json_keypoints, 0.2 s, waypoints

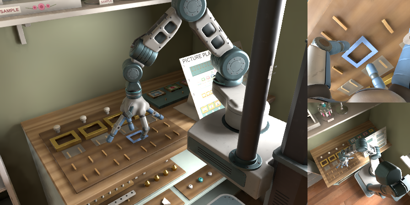R 373 252 46, 0 0 -100, 100 1 0, 58, tips 0 -39 158, 124 0 138, 0 39 158, -124 0 138. Base. Camera -375 694 645, 72 -51 -48, -59 -80 -4
{"arm": {"points": [373.0, 251.8, 166.4, 333.6, 251.3, 46.5, 412.0, 251.8, 46.4], "thumb": [0.0, -38.6, 157.5], "index": [123.9, 0.0, 138.1], "middle": [0.0, 38.9, 157.7], "ring": [-123.8, 0.0, 138.4]}, "base": [0.0, 0.0, 0.000]}

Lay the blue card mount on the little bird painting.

{"arm": {"points": [374.2, 251.5, 164.5, 334.9, 251.1, 44.5, 413.0, 251.6, 44.4], "index": [123.0, 0.0, 138.8], "middle": [0.0, 38.6, 157.6], "ring": [-123.4, 0.0, 138.7]}}
